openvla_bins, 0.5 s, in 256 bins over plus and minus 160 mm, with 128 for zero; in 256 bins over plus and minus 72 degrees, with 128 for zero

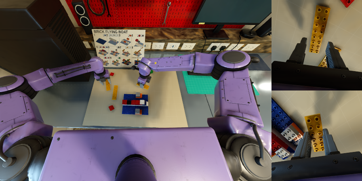R 55 -43 691, 0 45 89, 46 -79 40, 31. L -235 -64 731, 0 45 89, 97 -21 10, 47. Base. Head -1 63. Camera 684, 0 -45 -89

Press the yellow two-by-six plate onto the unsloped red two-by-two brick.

59 183 97 128 161 192 0 128 128 128 128 128 128 129 128 128 128 128 128
